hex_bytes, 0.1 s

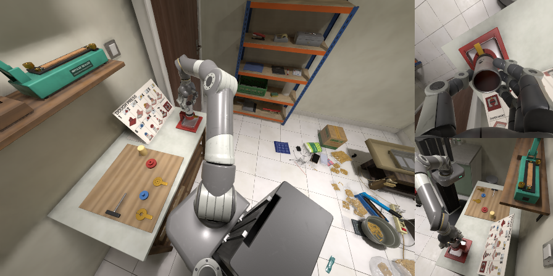R -132 639 800, 0 100 0, -74 0 -67, 50, tips 0 -32 174, 30 27 177, 0 41 178, -30 27 176. Base. Camera 1628, 0 79 61, 100 0 0

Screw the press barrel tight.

80A7FC7FF7FE802A88C588008008008007EF7F98007F38028007EE802800800800
